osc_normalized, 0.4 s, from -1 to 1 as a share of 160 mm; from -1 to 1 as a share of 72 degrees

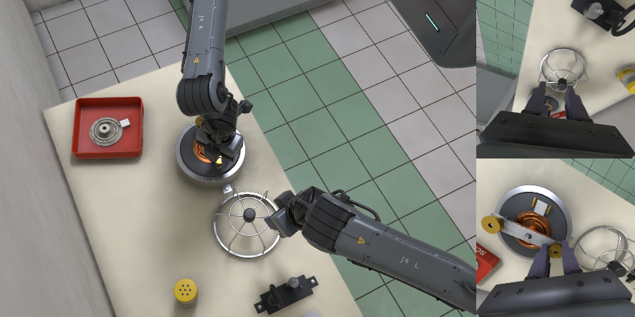R 432 -35 102, 0 0 -100, -60 80 0, 25. L 381 168 167, 9 -33 -94, 96 28 0, 39. Base. Camera 642 432 1219, -20 -37 -91, -91 41 4

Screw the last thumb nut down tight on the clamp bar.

[-0.002, 0.002, -0.001, 0.000, 0.000, -0.651, 0.99, 0.000, 0.000, 0.000, 0.000, 0.000, 0.000, 0.17, 0.000, 0.000, 0.000]
